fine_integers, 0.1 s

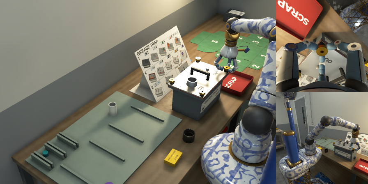R 362 -415 178, -1 0 -100, -15 99 0, 28, tips 0 -21 133, 20 11 132, -20 11 133. Base. Camera -135 978 1057, 50 -64 -59, -79 -61 -1
36212,-41532,17787,2342,-31187,-28,2836,0,-2148,13259,1965,1104,13225,-1950,1127,13282,0,0,0

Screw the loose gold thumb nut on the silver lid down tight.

36218,-41554,17767,1719,-31228,-32,2431,0,-2026,13020,1629,920,12933,-1559,932,12888,1,4,1
